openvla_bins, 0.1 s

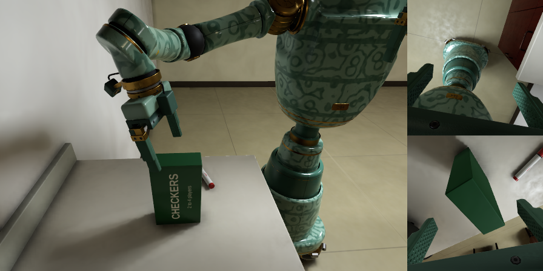R -76 23 471, 22 84 49, 25 -54 81, 110. L 465 -175 506, -3 84 54, -100 2 -9, 110. Camera 500, 3 -84 -54

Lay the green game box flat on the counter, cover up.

129 130 129 128 121 124 255 128 128 128 128 128 128 255
